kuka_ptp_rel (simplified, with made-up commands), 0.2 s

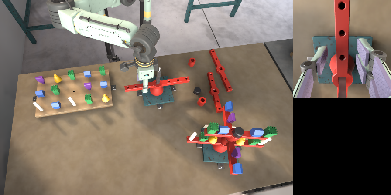R joints 48 106 -77 100 108 -100 -37, 712 38 84, 0 0 -100, -100 -5 0, 46. Torso joints 584. Camera 1126 -23 776, -45 8 -89, 13 99 2

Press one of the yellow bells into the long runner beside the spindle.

PTP_REL {A1 2.43, A2 2.31, A3 0.20, A4 -1.95, A5 2.03, A6 -0.36, A7 8.72}
